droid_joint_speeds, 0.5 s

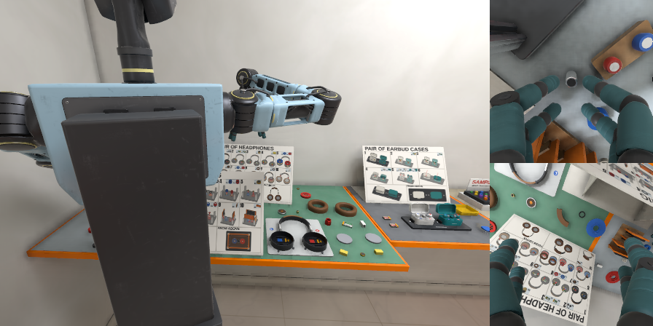R joints 109 94 -90 129 -79 105 127, 332 -361 380, 0 0 -100, 0 100 0, 112, tips 19 -66 131, 19 66 131, -19 66 131, -19 -66 131. L joints 62 13 -101 71 -112 66 90, 450 34 26, 0 1 -100, 91 42 0, 24, tips 19 20 131, 19 -21 131, -19 -20 131, -19 20 131. Torso joints 846. Base. Camera -500 -29 590, 88 -34 -35, -36 -93 0

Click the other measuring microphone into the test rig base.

[0.00, 0.00, 0.00, 0.00, 0.00, 0.00, 0.00, 0.00, 0.000, 0.000, 0.000, 0.000, 0.000, 0.000, 0.000, 0.000, 0.000, 0.000, 0.000, 0.000, 0.00, 0.00, 0.00, 0.00, 0.00, 0.00, 0.00, 0.94, 0.000, -0.023, 0.000, 0.000, 0.014, 0.000, 0.000, 0.015, 0.000, 0.000, -0.018, 0.000, 0.000, 0.000, 0.000, 0.000]
